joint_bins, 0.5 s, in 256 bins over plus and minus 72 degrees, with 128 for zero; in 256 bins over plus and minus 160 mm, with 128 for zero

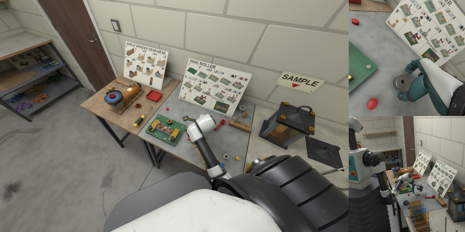R joints -7 10 111 -16 -77 44, 389 -341 46, 0 -1 -100, 76 -65 1, 63, tips 15 7 125, 24 86 126, 6 86 126, -10 40 66, -22 39 59. Torso joints 456. Base. Head -22 52. Camera 60 -32 701, 57 -23 -79, -38 -93 0

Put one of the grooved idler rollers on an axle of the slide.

127 128 122 128 135 129 138 128 133 128 128 123 128 128 122 128 128 128 128 128 128 128 128 128 128 128 128 128
